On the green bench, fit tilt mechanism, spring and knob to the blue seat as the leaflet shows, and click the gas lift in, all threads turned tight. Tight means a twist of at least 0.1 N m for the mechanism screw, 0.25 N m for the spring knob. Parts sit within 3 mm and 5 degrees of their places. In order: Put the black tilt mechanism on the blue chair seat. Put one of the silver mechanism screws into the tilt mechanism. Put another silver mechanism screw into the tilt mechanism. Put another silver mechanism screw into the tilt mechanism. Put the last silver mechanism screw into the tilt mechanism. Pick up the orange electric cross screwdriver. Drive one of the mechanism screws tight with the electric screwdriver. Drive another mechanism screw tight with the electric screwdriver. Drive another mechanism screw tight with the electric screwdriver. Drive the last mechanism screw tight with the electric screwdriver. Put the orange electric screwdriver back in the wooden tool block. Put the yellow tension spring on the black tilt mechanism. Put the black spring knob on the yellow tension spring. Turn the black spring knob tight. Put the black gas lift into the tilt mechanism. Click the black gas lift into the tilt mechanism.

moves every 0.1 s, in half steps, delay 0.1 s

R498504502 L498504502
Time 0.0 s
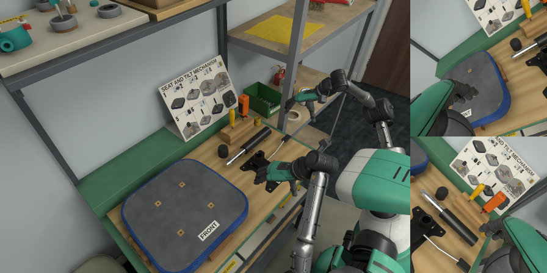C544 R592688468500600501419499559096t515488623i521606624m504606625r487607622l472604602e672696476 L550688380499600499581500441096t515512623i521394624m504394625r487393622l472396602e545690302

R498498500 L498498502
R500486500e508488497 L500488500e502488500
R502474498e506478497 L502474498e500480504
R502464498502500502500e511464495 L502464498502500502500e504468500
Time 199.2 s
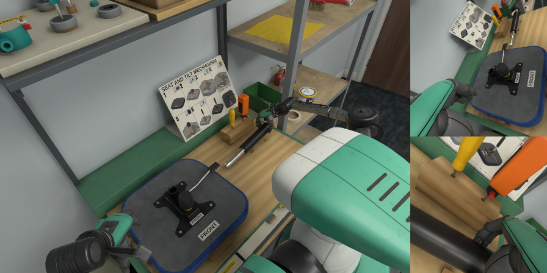C544 R563737508500600500432500573043t515516624i524573625m507574625r490541557l478541552e633670429 L449656320500600500498500400096t515512623i521394624m504394625r487393622l472396602e472658233

R471398474r499501499l500501499e513470495
R465402470e506476499
R462406465
R458414461m498482494r500501500
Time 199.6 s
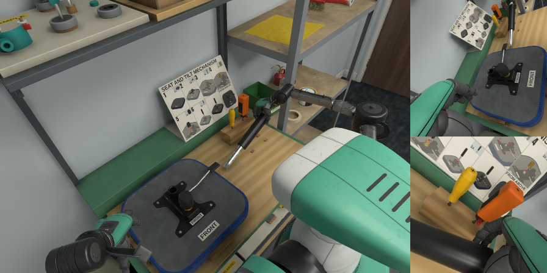C544 R556716503501600501432500573043t515515624i524573625m507573624r490542556l478542551e636664428 L449656320500600500498500400096t515512623i521394624m504394625r487393622l472396602e472658233

R453416458
R447420453
R446426449
R440432445
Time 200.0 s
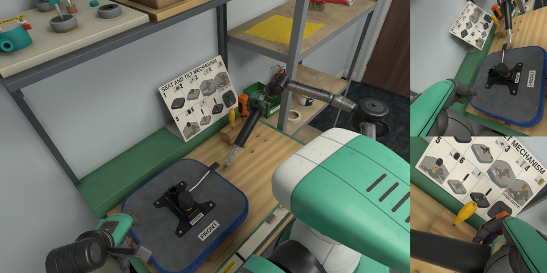C544 R547700494501600501432500573042t513516624i523573626m505573624r490543556l478542551e634661428 L449656320500600500498500400096t515512623i521394624m504394625r487393622l472396602e472658233

R436438442
R435446440e466478512
R435450440e460474513
R431458435e456476513
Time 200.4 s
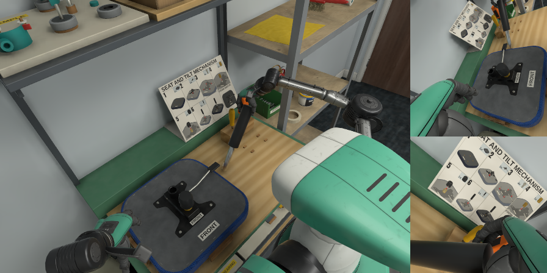C544 R534687482501600501431500573042t512516624i524573626m505573624r490543556l478542551e629658431 L449656320500600500498500400096t515512623i521394624m504394625r487393622l472396602e472658233

R429468433t507540487m501483496e452480512
R429476435e452482510
R433486438e448482510
R440494445t509540487m500483495e455486507
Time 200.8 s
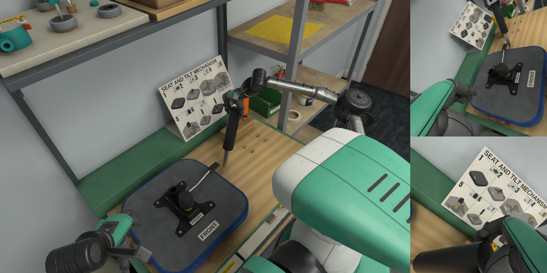C544 R520680468500600501431500573041t511517624i524573626m506573624r490543556l478542551e619653433 L449656320500600500498500400096t515512623i521394624m504394625r487393622l472396602e472658233

R451500454500502500500e461488505
R460504465e468492502
R469508474e476494501
R482510486
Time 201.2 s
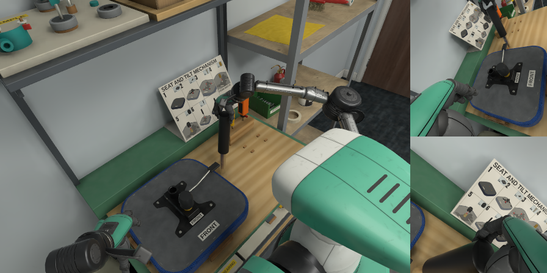C544 R510678459501600501432500573041t513517624i524573626m506573624r490543556l478542551e610651434 L449656319500600500498500400096t515512623i521394624m504394625r487393622l472396602e472658233

Rt509540487i497479494
hold
hold
R502510502
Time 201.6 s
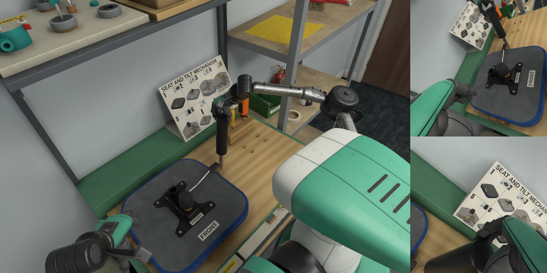C544 R508677457501600501432500573041t515516624i524574626m506572624r490543556l478542551e608650434 L449656319500600500498500400096t515512623i521394624m504394625r487393622l472396602e472658233

R502506502
R502500502m499485496
R502492504
R500476502
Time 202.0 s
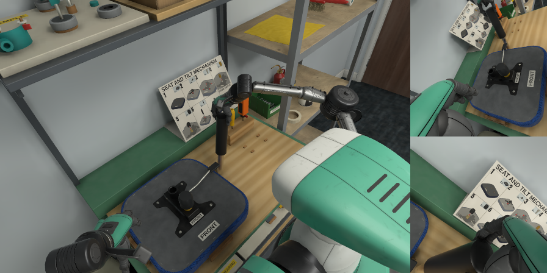C544 R508677457501600501432500573041t517516624i523574626m505571624r490543556l478542551e608650434 L449656320500600500498500400096t515512623i521394624m504394625r487393622l472396602e472658233

R500460500
R500440498t503540486i498478493
R500430498
R498416498
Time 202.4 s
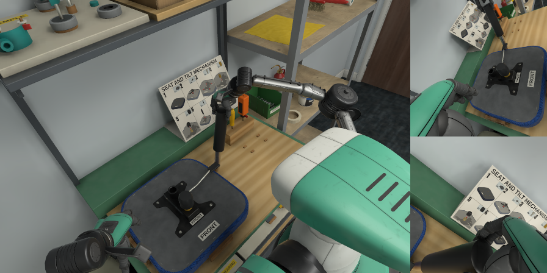C544 R508669458501600501432500573041t518517624i523574626m505571625r490543556l478542551e607648434 L449656320500600500498500400096t515512623i521394624m504394625r487393622l472396602e472658233

R498410498498498502500t502539487e479458489
R495404493
R491402489500498502500
R482406482500496502500
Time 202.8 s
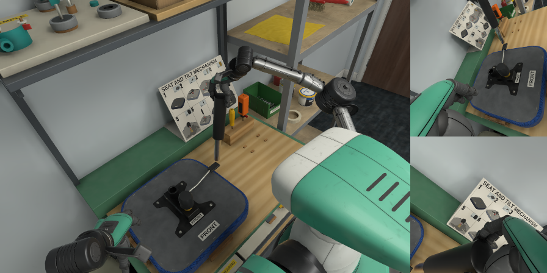C544 R507651457501600500431500573041t517517624i523574626m505572625r490543556l478542551e602641432 L449656320500600500498500400096t515512623i521394624m504394625r487393622l472396602e472658233

R473416475500492500500t502539487
R464428467500490500500
R454440460500488502500
R445456451500486502500e447468472
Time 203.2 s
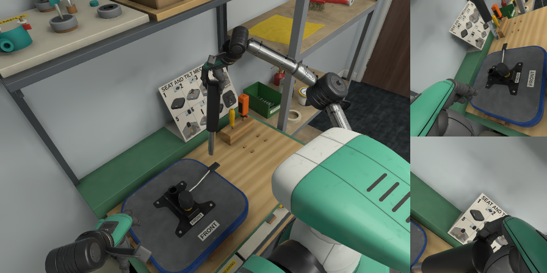C544 R501635452501600500427501568041t515517624i523574626m505572625r490543556l478542551e592633429 L449656320500600500498500400096t515512623i521394624m504394625r487393622l472396602e472658233

R438470444500484502500e447472470
R431484439500484502500e441478469
R427494437500482502500e439486469
R425502435500482500500t502539487e440492467
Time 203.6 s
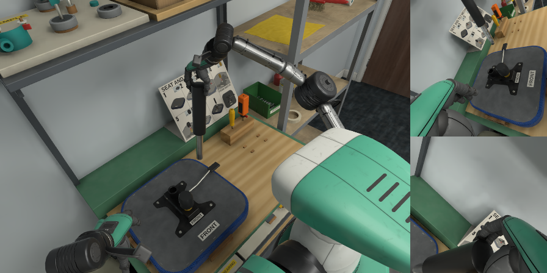C544 R487630440500600500419500559041t515517624i523574626m505572625r490543556l478542551e581628423 L449656320500600500498500400096t515512623i521394624m504394625r487393622l472396602e472658233

R427508437500484500500e442496465
R431512439500486502500e446496465
R436516442500488502500e450496464
R444514447500492502500
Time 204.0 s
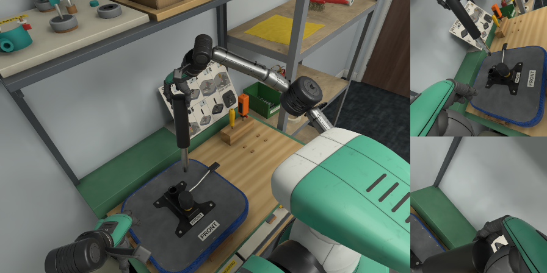C544 R471633427501600501413500550041t514517624i523574626m505572625r490543556l478542551e568627417 L449656320500600500498500400096t515512623i521394624m504394625r487393622l472396602e472658233

R449512454498494502500
R456512461498494502500
R466512466
R475510473
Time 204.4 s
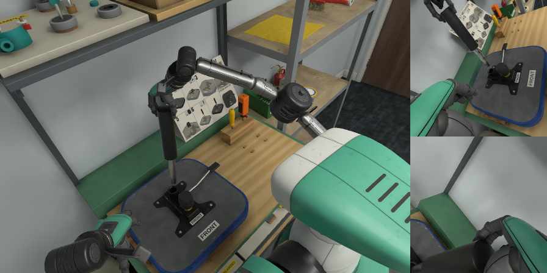C544 R461636418500600500411500545041t513517624i523574626m505572625r490543556l478542551e559628410 L449656320500600500498500400096t515512623i521394624m504394625r487393622l472396602e472658233

R480508480
R486504486
R491502489
R497500492500498500500
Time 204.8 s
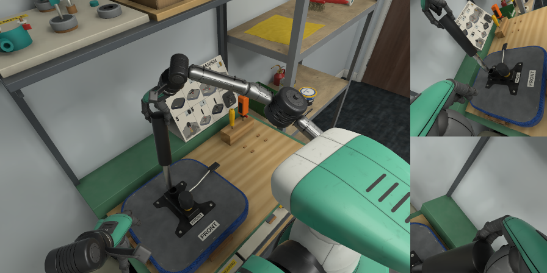C544 R456639414500600500411500545041t513517624i523574626m505572625r490543556l478542551e555629406 L449656320500600500498500400096t515512623i521394624m504394625r487393622l472396602e472658233

hold
hold
hold
hold
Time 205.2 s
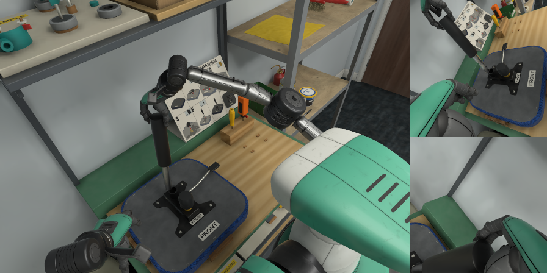C544 R456639413501600500410500544041t513517624i523574626m505572625r490543556l478542551e554629406 L449656320500600500498500400096t515512623i521394624m504394625r487393622l472396602e472658233

hold
R504496497
R506494497
hold
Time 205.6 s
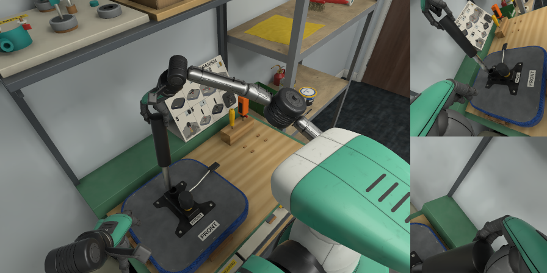C544 R456639413501600500410500544041t513517624i523574626m505572625r490543556l478542551e554629406 L449656320500600500498500400096t515512623i521394624m504394625r487393622l472396602e472658233

hold
hold
R504498498
hold
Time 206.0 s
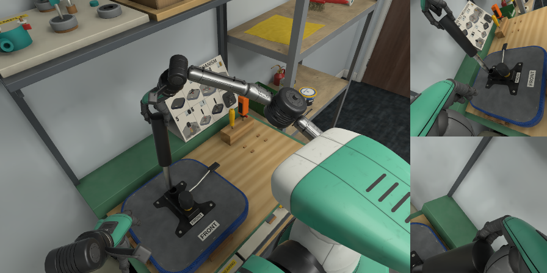C544 R456639413501600500410500545041t513517624i523574626m505572625r490543556l478542551e554629406 L449656320500600500498500400096t515512623i521394624m504394625r487393622l472396602e472658233

R506500501
R510502503
R511504505
R511502505
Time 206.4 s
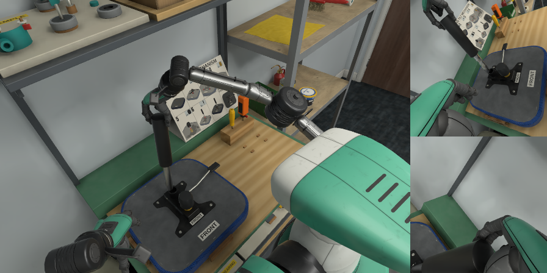C544 R457640414501600500410500544041t513517624i523574626m505572625r490543556l478542551e555629407 L449656320500600500498500400096t515512623i521394624m504394625r487393622l472396602e472658233

R510502503
R510502501
R508500501t505539487
R506498501
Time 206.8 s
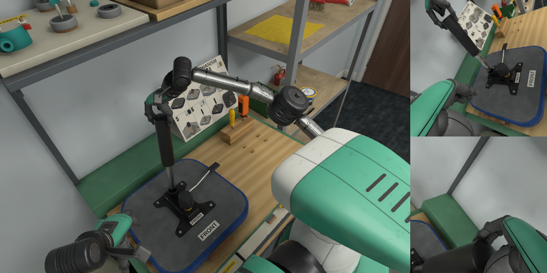C544 R458641415500600500410500545041t513517624i523574626m505572625r490543556l478542551e557630410 L449656320500600500498500400096t515512623i521394624m504394625r487393622l472396602e472658233

hold
hold
hold
R504498498
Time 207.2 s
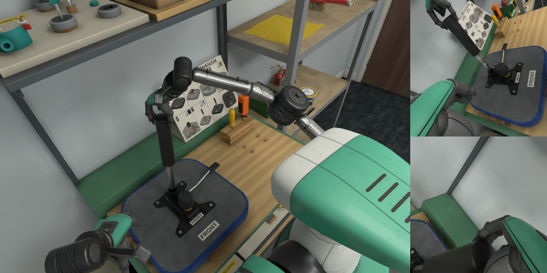C544 R458641415501600500410500545041t513517624i523574626m505572625r490543556l478542551e558631410 L449656320500600500498500400096t515512623i521394624m504394625r487393622l472396602e472658233

hold
R502500498
R502504498
R502508496
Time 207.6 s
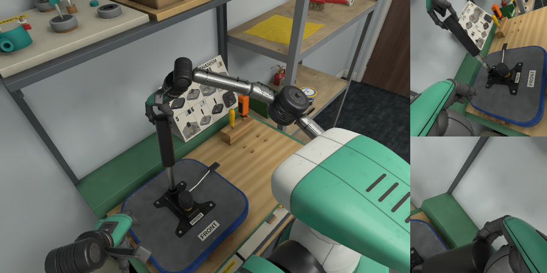C544 R458642415501600500410500544041t513517624i523574626m505572625r490543556l478542551e558631411 L449656320500600500498500400096t515512623i521394624m504394625r487393622l472396602e472658233

R502508496
R502506496
R502504496
R502502498
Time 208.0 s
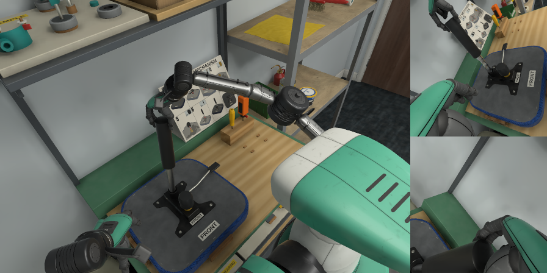C544 R458645415501600500410500545041t513517624i523574626m505572625r490543556l478542551e558632412 L449656320500600500498500400096t515512623i521394624m504394625r487393622l472396602e472658233

R502502498
hold
hold
hold
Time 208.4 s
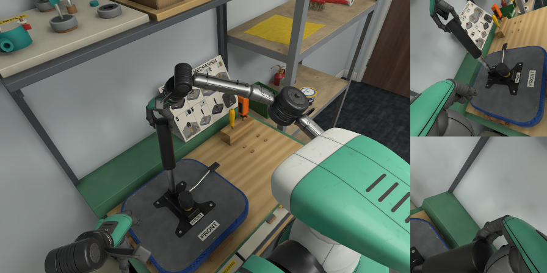C544 R458646415501600500410500545041t513517624i523574626m505572625r490543556l478542551e558633412 L449656320500600500498500400096t515512623i521394624m504394625r487393622l472396602e472658233

R500502486e501492494
R497506473e499490492
R494506467
R492502465
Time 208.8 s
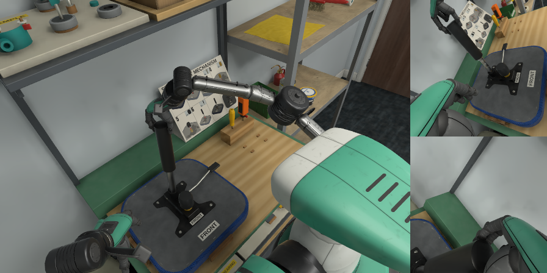C544 R458647412500600500410500544041t513517624i523574626m505572625r490543556l478542551e558632412 L449656320500600500498500400096t515512623i521394624m504394625r487393622l472396602e472658233

R493500461
R492500463t506539487i498477493m501485496
R495506475
R500512486
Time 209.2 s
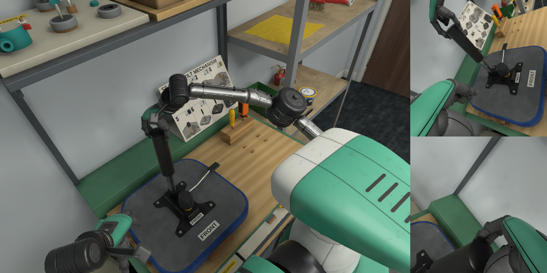C544 R455648405500600501410500544041t514517624i523574626m505572625r490543556l478542551e556632410 L449656320500600500498500400096t515512623i521394624m504394625r487393622l472396602e472658233

R503514494496500500500
R502512496
R502508498
hold
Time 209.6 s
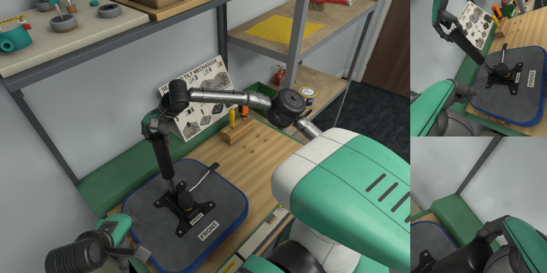C544 R455652404500600500410500544041t515517624i524574626m506572625r490543556l478542551e556633410 L449656320500600500498500400096t515512623i521394624m504394625r487393622l472396602e472658233

hold
hold
R504502498500500500500t502521496i499488498m500493499
Rt499500500i500499500m500499500
R502500498t500499500i500501500m500501500
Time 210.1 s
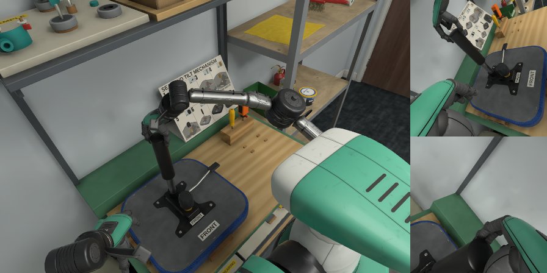C544 R455652404500600500410500544041t515517624i524574626m506572625r490543556l478542551e556634411 L449656320500600500498500400096t515512623i521394624m504394625r487393622l472396602e472658233

Rt500499500i500502500m500501500
Rt501499500i500502500m500502500
Rt501498500i500503500m500503500
Rt501493500i500507500m500509500r500500503l501498502
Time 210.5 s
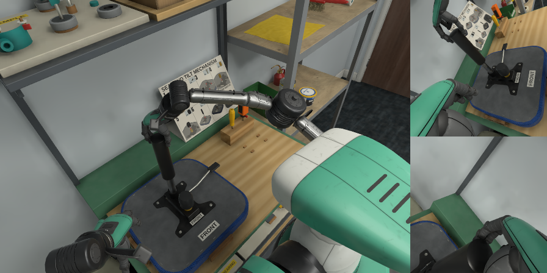C544 R455652404500600500410500545047t514514625i524576626m506574625r490543556l478542551e556633411 L449656319500600500498500400096t515512623i521394624m504394625r487393622l472396602e472658233

Rt500492500i500511500m500512500r500499504l500499503
Rt500494500i500508500m500509500r500498507l501498506
Rt500498500l500499503
Rr500500503
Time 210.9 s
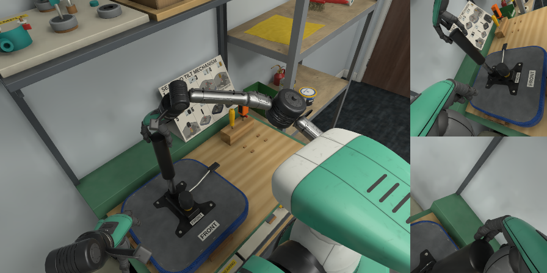C544 R455652403500600500410500544064t515507625i524586626m506585625r490542560l478541554e556634411 L449656319500600500498500400096t515512623i521394624m504394625r487393622l472396602e472658233

Rt500501500r500500502l501499503
R499502492r500500502l501499503
R494504479
R491508473r500500502l500500502
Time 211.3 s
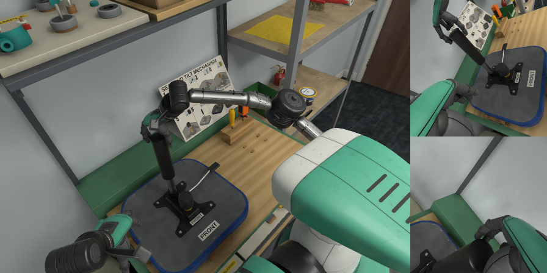C544 R455652403500600500410500545065t515507625i524587626m506586625r490541564l479539558e556634411 L449656320500600500498500400096t515512623i521394624m504394625r487393622l472396602e472658233

R493516475r500499501
R496520483
R499520494
R500528498
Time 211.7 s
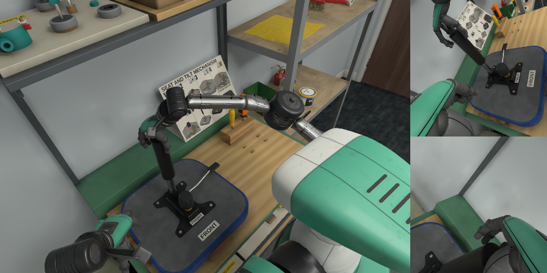C544 R454653398500600500410500545064t515507625i524587626m506586625r490540566l479539560e554634409 L449656319500600500498500400096t515512623i521394624m504394625r487393622l472396602e472658233

R500534500r500500501
R498542500
R498548498
R498550496
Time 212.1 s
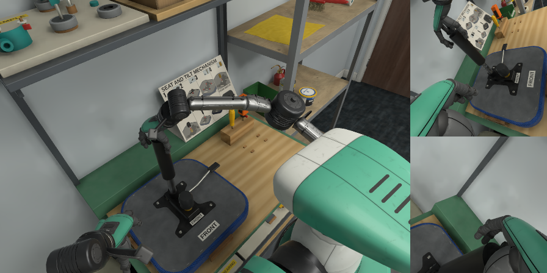C544 R454654399498600502411497545064t515507625i524587626m506586625r490541566l479539560e555634410 L450656319500600500498500400096t515512623i521394624m504394625r487393622l472396602e472658233

R497550496
R497550496
Rr499499499e500506504
hold
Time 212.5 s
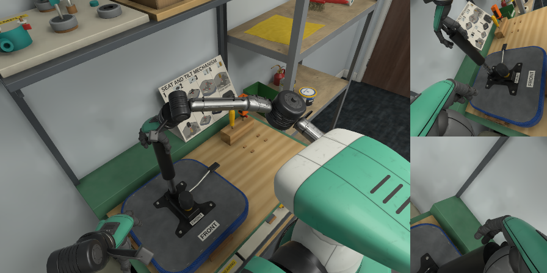C544 R454654399497600504411496545064t515507625i524587626m506586625r490541567l479539560e555634410 L450656319499600500498500400096t515512623i521394624m504394625r487393622l472396602e472658233

Rr499498499
hold
R497542494
R497526494
